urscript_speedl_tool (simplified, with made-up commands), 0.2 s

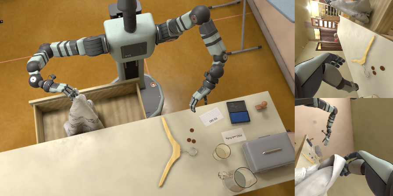R -361 1301 560, 66 62 -42, 67 -74 -4, 0, tips 12 53 99, 22 57 105, 4 30 101, -11 41 102. L 279 1329 520, 14 84 -53, 90 11 41, 70, tips 12 2 104, 17 -80 105, 4 -80 105, -11 -80 102. Camera 2513, 1 92 39, 100 -1 0

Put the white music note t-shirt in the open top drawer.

right: speedl(in_tool([0.097, -0.104, 0.186, 0.18, 0.24, -0.16]), a=5)
right: rq_move(255)
right: set_thumb([0.000, 0.000, 0.000])
right: set_index([0.000, 0.000, 0.000])
right: set_middle([0.000, 0.000, 0.000])
right: set_ring([0.000, 0.000, 0.000])
left: speedl(in_tool([0.000, 0.000, 0.000, 0.00, 0.00, 0.00]), a=5)
left: rq_move(34)
left: set_thumb([0.000, 0.000, 0.000])
left: set_index([0.000, 0.000, 0.000])
left: set_middle([0.000, 0.000, 0.000])
left: set_ring([0.000, 0.000, 0.000])
